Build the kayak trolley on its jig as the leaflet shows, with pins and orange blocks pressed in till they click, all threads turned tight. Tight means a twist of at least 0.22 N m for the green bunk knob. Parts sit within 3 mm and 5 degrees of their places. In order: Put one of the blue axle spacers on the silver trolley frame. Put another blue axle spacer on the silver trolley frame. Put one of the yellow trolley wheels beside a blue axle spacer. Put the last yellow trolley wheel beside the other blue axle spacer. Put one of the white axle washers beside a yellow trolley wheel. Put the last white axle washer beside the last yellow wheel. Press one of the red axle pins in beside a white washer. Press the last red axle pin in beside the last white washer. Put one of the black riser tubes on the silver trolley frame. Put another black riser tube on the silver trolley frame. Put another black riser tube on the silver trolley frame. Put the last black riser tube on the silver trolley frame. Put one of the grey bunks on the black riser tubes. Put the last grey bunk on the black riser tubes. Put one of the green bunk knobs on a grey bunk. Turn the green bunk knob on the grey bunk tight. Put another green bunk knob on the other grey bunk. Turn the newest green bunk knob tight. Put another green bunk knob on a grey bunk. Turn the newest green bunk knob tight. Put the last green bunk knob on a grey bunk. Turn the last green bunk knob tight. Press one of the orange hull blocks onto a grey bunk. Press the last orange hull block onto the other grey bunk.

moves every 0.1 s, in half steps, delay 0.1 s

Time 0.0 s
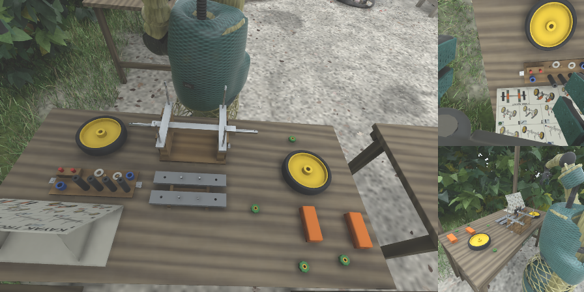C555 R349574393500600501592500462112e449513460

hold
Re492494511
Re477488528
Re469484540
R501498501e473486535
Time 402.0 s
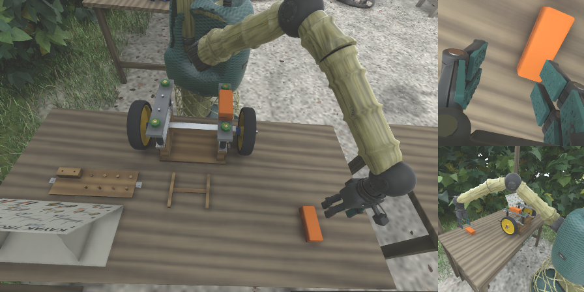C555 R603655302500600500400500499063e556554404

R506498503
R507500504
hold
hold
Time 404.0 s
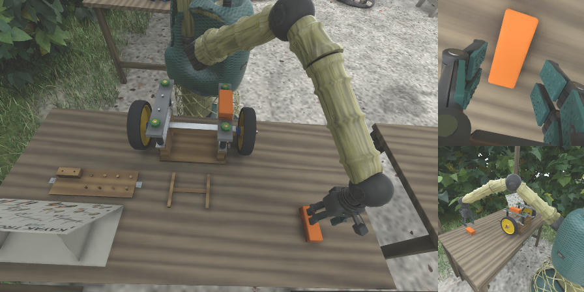C555 R598661300499600500400499501063e556556402

R501522501
R500512500
R499504501
hold
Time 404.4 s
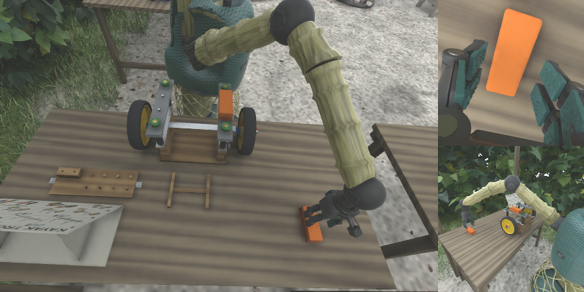C555 R598666300499600500400499501063e556558401

R501498501
hold
hold
R500504500
R500510500
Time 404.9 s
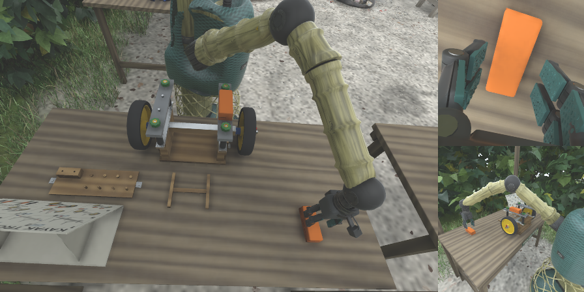C555 R598666300499600500400499501063e556558401

R501520501e510508501
R501528501
R501534501
R500536500
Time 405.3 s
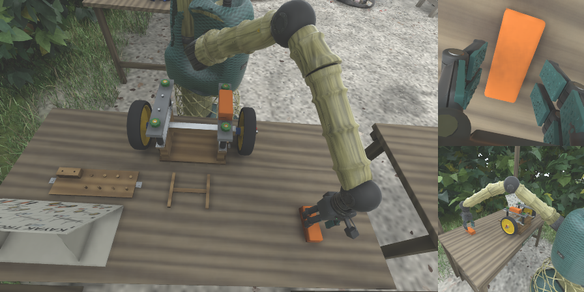C555 R599672300499600500400499501063e558560400

R500534500
R501528501497500500500
R500522503
R500516503
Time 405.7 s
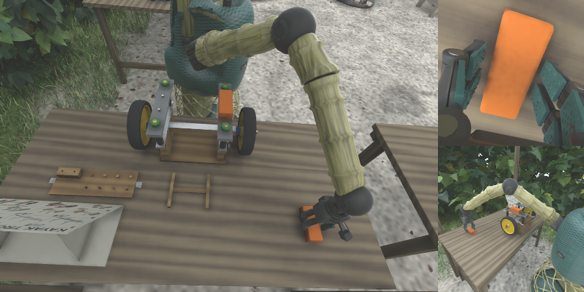C555 R599678300499600499400499501063e559563399

R500512500
R500508500
hold
hold
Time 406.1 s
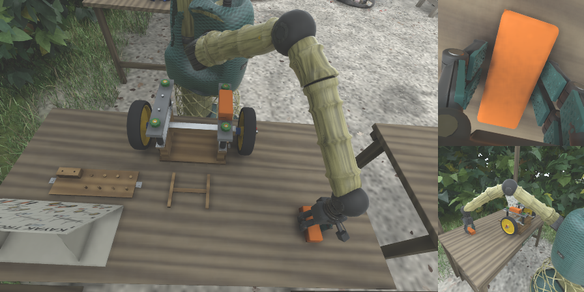C555 R599681300499600499400499501063e559564398

R500498500500500500471
hold
hold
hold
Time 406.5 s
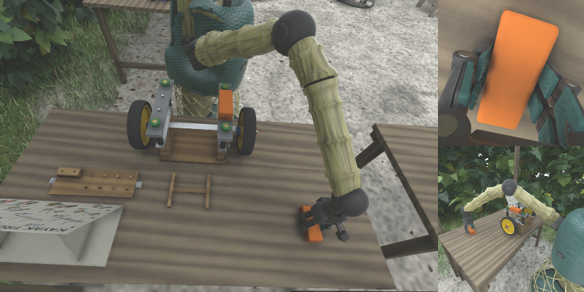C555 R599681300499600499400499501048e559564398

hold
hold
R500492503
R500482503e503494508
R500464503e500488511
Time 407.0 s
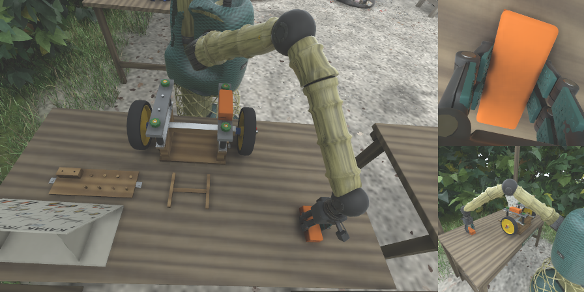C555 R599678300499600499400499501048e559563399

R499450501e494480514
R487440504500508500500
R473436507500518500500
R452434514501532501500
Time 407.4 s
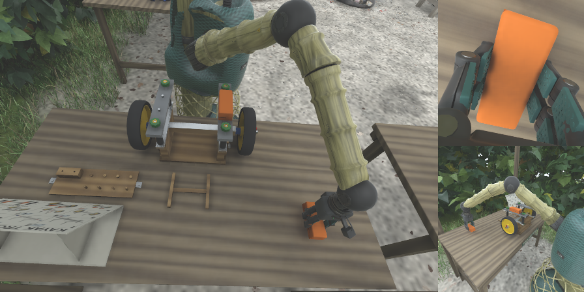C555 R596668301499600499400500507048e557557403

R432432517501544501500e483448540
R412432523500556500500e482444547
R398432526500564500500e482444552
R388432527501570501500e482448552
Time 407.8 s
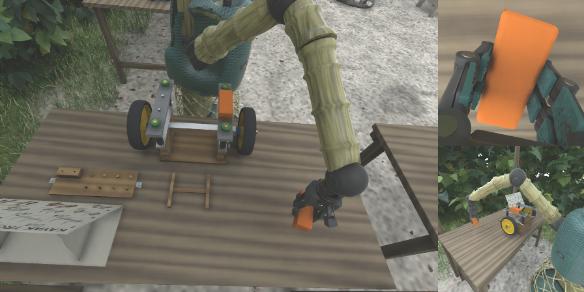C555 R578653306500600499411500546048e552545413

R388432527501572501500e486454551
R388434527501572501500e489460551
R387432528501572501500e493466550
R387432531501572501500e496470547
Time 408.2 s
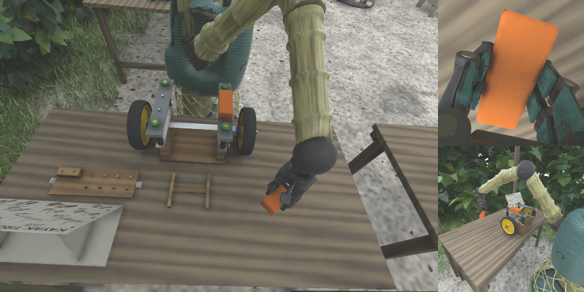C555 R553639312500600500448500585048e549535424

R390436531501572501500e499474544
R393442540501570501500e501478544
R394448550501568501500e504480547
R395456562500566503500e510484549
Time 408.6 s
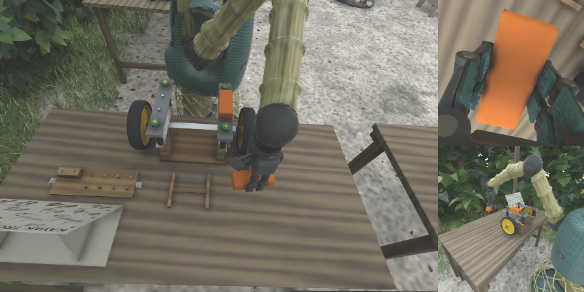C555 R530626321500600500498500600048e548529434

R400462569500566503500e511486551
R403470581503564503500e516488552
R404476588503562503500e517492551
R404478591501560501500e518494549
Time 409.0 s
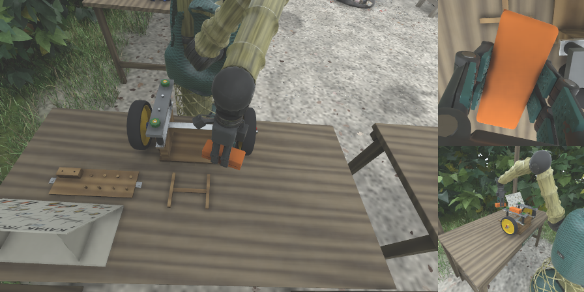C555 R506619341500600500550500586048e551526446

R405478592501560501500e518498544
R405478592501562501500e520500537
R405480592503562503500e518502530
R405480592503560503500e514502523
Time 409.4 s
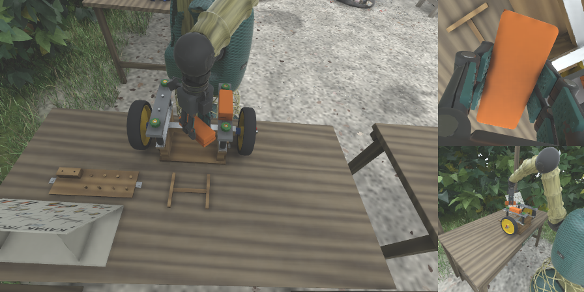C555 R488615359500600500580500560048e554525455

R405480592501560501500e513504516
R411480586501558501500e510504507
R418484579503554503500e507504499
R431492567503546503500e506506492
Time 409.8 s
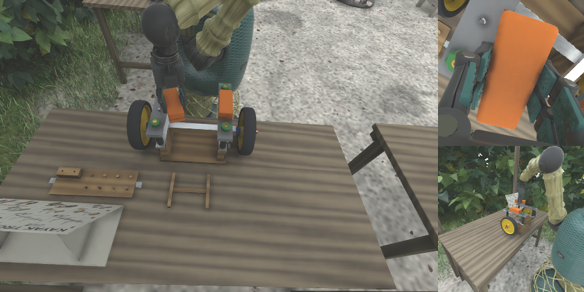C555 R467611379500600500599500516048e555525458

R445498555501536501500e503506489
R460504540501526501500e501504487
R475510525501516501500e500504486
R486516511501508501500
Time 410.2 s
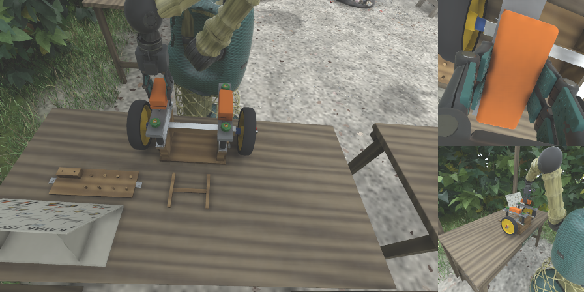C555 R460612387500600500600500500048e555525456

R496516504
R500512500
R500506500
R500502500
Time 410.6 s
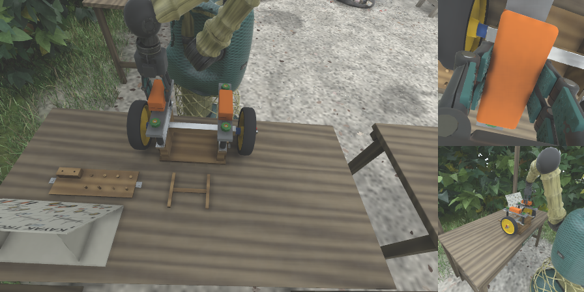C555 R459615387500600500600500498048e555525454

hold
hold
R501502501
R500504503
R500508503
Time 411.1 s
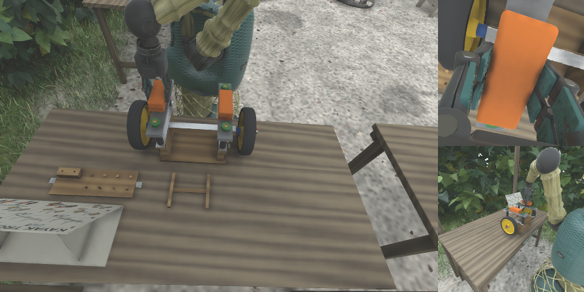C555 R459615387500600500600500498048e555525454

R500512503501500501500
R500516503
R501516501
R500514503
